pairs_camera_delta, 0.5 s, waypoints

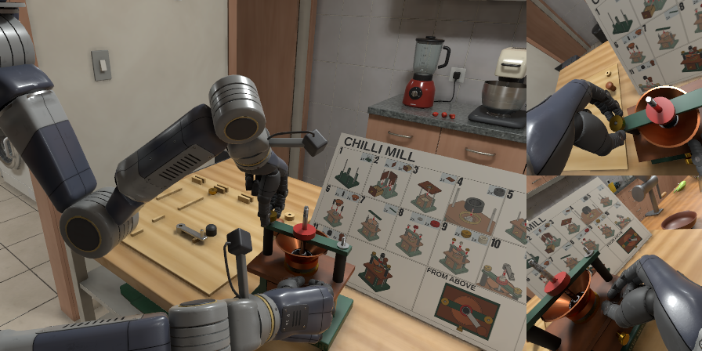R 71 175 614, 14 2 99, 99 9 -14, 0, tips 19 35 124, 17 55 124, 6 44 73, -10 40 64, -21 40 58. L 11 68 670, -4 92 39, -35 35 -87, 19, tips 14 -29 124, 24 -62 125, 6 -63 124, -10 -41 63, -22 -40 57. Base. Camera 1392, 3 -92 -40

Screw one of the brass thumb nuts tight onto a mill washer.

R: position x=-1 y=+8 z=+5 rotation rx=-0.9 ry=-0.7 rz=+0.5 grip=+3 thumb thumb_x=-3 thumb_y=-1 thumb_z=+0 index index_x=-2 index_y=+5 index_z=+1 middle middle_x=+0 middle_y=+0 middle_z=+0 ring ring_x=+0 ring_y=+0 ring_z=+0 little little_x=+0 little_y=+0 little_z=+0 | L: position x=+2 y=+0 z=+2 rotation rx=+0.1 ry=+2.9 rz=+1.2 grip=-15 thumb thumb_x=+2 thumb_y=-11 thumb_z=-3 index index_x=-1 index_y=+4 index_z=-1 middle middle_x=+0 middle_y=+4 middle_z=-1 ring ring_x=+0 ring_y=-1 ring_z=-5 little little_x=+1 little_y=-1 little_z=-4 | base forward=+0 left=+0 turn_left=+0.0
